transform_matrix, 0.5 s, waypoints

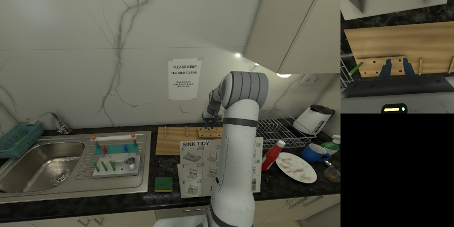R 605 -156 1057, 0 1 -100, 6 100 1, 30. Base. Camera 10 143 1634, 79 -6 -61, -8 -100 0
matrix: -0.998 0.064 0.003 0.605 0.064 0.998 0.005 -0.156 -0.002 0.005 -1.000 1.057; gripper: 0.030
base: 0.000 0.000 0.000

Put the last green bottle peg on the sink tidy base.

matrix: -0.997 0.081 0.007 0.649 0.081 0.997 -0.008 -0.324 -0.008 -0.007 -1.000 1.047
